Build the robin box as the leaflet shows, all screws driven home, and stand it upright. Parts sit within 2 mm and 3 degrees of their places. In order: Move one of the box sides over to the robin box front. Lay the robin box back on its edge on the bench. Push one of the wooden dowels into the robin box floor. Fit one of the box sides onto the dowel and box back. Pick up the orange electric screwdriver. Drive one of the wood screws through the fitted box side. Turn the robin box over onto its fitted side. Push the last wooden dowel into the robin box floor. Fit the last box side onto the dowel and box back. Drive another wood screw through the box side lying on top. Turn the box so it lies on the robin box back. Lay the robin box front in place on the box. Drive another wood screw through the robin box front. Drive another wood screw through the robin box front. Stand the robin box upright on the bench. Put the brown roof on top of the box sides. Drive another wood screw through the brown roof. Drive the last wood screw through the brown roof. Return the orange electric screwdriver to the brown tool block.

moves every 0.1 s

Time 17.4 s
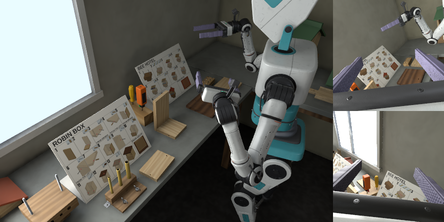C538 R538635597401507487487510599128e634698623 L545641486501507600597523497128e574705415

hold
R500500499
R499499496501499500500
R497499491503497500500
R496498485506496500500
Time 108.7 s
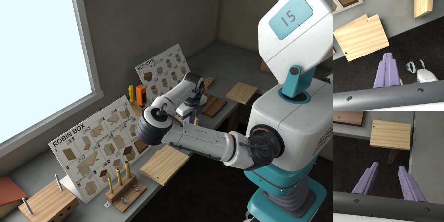C538 R661694581461586532563500578051e714615492 L519692463500599516578490562000e486618385

R495505504498501504500
R488511508496503509500
R483519512494505514500
R481523515492507518500
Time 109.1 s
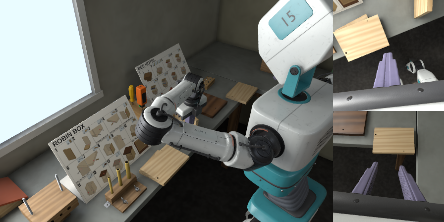C538 R655700585449581528566516574051e715622497 L519692463500599516578490562000e486618385

R481525515490509521500
R483526514489510523497
R486526511489510524500
R490526509489511523500
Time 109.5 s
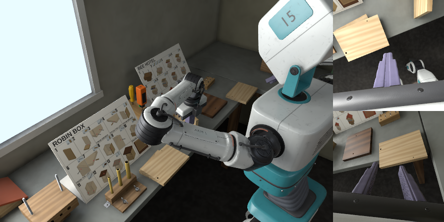C538 R648712590426563525563551558051e714636506 L519692463500599516578490562000e486618385

R494525506489512523500
R497524504488512523500
R500523504488512522500
R501524503488513522500
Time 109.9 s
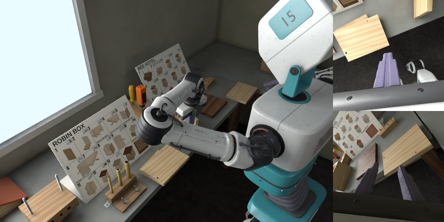C538 R647723592413539531549580536048e709646514 L519692463500599516578490562000e486618385

R502524502489514522494
R502524503489514522500
R502525503489515522500
R500527503489515521500
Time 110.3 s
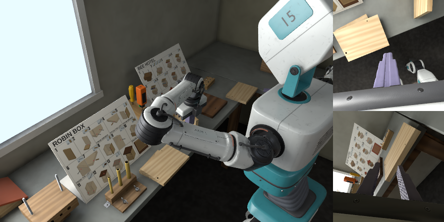C538 R648734593412515545523596513042e699659523 L519692463500599516578490562000e486618385

R498526504491515519500
R496524504492513516500
R497518504494510512500
R497512503496507508500
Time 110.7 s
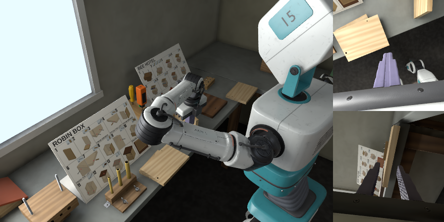C538 R646744594419501558502600501042e691675524 L519692463500599516578490562000e486618385

R498506502498504504500
hold
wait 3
R499500500
hold
